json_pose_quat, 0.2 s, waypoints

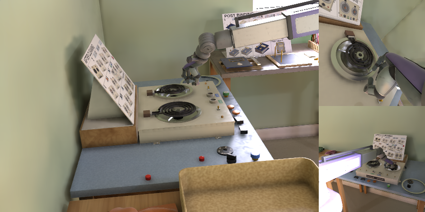R 783 -78 92, -4 3 -100, 63 -78 -5, 7, tips 17 29 104, 18 66 105, 6 36 87, -8 31 78, -18 32 70. Base. Camera 743 1480 662, 11 -91 -39, -99 -9 -8
{"arm": {"position": [0.783, -0.078, 0.092], "rotation": [0.021, -0.943, -0.332, 0.014], "gripper": 0.007, "thumb": [0.017, 0.029, 0.104], "index": [0.018, 0.066, 0.105], "middle": [0.006, 0.036, 0.087], "ring": [-0.008, 0.031, 0.078], "little": [-0.018, 0.032, 0.070]}, "base": [0.000, 0.000, 0.000]}

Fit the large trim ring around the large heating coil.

{"arm": {"position": [0.749, -0.134, 0.085], "rotation": [0.017, -0.916, -0.401, 0.011], "index": [0.018, 0.067, 0.105], "ring": [-0.008, 0.031, 0.077], "little": [-0.018, 0.032, 0.071]}}
